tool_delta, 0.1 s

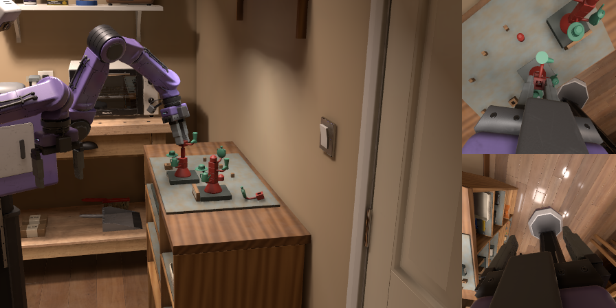R -420 482 1375, 0 100 0, -74 0 -67, 94. L -162 542 1964, 27 95 -17, -53 0 -85, 23. Camera 696, 0 29 96, 100 -2 0

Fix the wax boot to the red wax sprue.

R500500500 L498500506500500500490
